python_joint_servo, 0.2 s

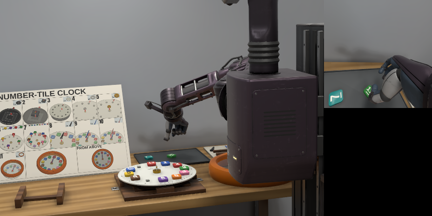R joints 76 116 -97 93 -133 70 -57, 166 -706 849, 20 -23 -95, -57 -82 8, 18, tips 14 18 91, 14 61 91, 6 36 62, -8 34 55, -18 33 50. Torso joints 562. Base. Camera 391 1105 1276, -11 -98 -17, -99 12 -4
arm.servo_j([1.330, 2.019, -1.701, 1.627, -2.314, 1.221, -0.992])
arm.gripper.move(0.018)
arm.move_thumb(0.014, 0.018, 0.091)
arm.move_index(0.014, 0.061, 0.091)
arm.move_middle(0.006, 0.036, 0.062)
arm.move_ring(-0.008, 0.034, 0.055)
arm.move_little(-0.018, 0.033, 0.050)
torso.move(0.562)
base.move(0.000, 0.000, 0.000)

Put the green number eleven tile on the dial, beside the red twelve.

arm.servo_j([1.225, 1.917, -1.698, 1.536, -2.183, 1.291, -0.795])
arm.gripper.move(0.019)
arm.move_index(0.013, 0.060, 0.091)
arm.move_middle(0.006, 0.037, 0.062)
arm.move_little(-0.018, 0.033, 0.049)
torso.move(0.563)
